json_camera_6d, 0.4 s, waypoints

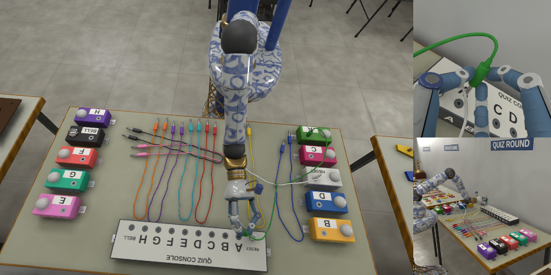R 105 277 656, 6 96 -28, -100 5 -5, 16, tips 0 -19 146, 13 7 144, -13 6 145. Base. Camera 844, 3 -49 -87
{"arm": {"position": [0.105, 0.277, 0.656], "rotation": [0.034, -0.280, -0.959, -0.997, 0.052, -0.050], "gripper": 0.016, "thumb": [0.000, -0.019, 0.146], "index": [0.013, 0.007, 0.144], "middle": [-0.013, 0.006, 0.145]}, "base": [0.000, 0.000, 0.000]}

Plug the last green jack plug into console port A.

{"arm": {"position": [0.105, 0.287, 0.671], "rotation": [0.031, -0.343, -0.939, -0.997, 0.051, -0.051], "gripper": 0.001, "thumb": [0.000, -0.001, 0.137], "index": [-0.005, -0.002, 0.133], "middle": [0.005, -0.003, 0.133]}, "base": [0.000, 0.000, -0.001]}
